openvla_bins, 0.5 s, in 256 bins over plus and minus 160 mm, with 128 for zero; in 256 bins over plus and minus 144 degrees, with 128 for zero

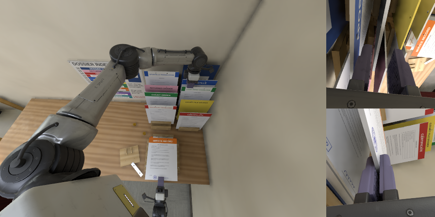R -14 470 726, 5 -88 47, 0 -47 -88, 4. L 162 -149 661, 0 53 85, -4 85 -53, 25. Base. Head 42 62. Camera 951, 0 -47 -88

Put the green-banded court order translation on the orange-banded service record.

129 115 140 128 128 128 0 128 141 148 128 128 128 0 128 128 128 128 128
